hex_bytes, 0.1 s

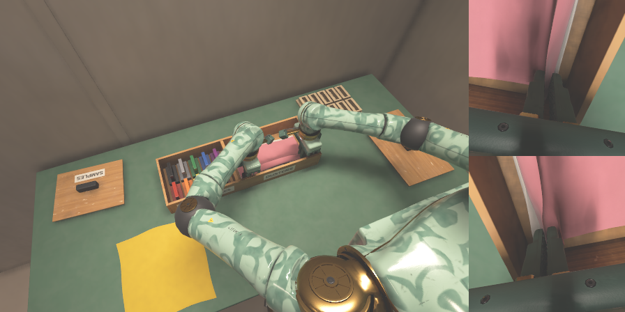R 215 827 539, 1 100 1, -34 0 94, 4. L 14 829 466, 0 100 -1, 33 -1 -94, 8. Base. Camera 870, -3 84 54, 100 4 0

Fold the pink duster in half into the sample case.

800800800800800800D4D7FE7F97FB800800800D51800800800
